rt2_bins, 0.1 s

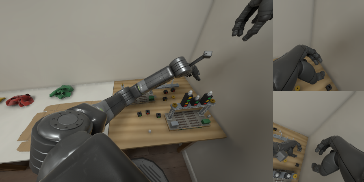R 602 11 473, -1 -1 -100, 87 49 -1, 33, tips 15 23 124, 23 71 126, 6 71 125, -10 40 66, -22 39 59. L 643 73 236, 40 -59 -70, -86 -52 -5, 26, tips 15 -26 124, 23 -67 125, 6 -67 125, -10 -40 66, -22 -39 59. Base. Head 40 43. Camera 92 54 588, 50 47 -73, 64 -77 -5

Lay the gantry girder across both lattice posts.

0 128 128 128 128 128 128 167 128 128 128 128 128 128 128 128 128 128 128 128 128 128 128 129 131 126 131 130 129 180 128 131 129 128 125 128 128 126 128 128 128 128 128 128 128 128 128 128 128 128
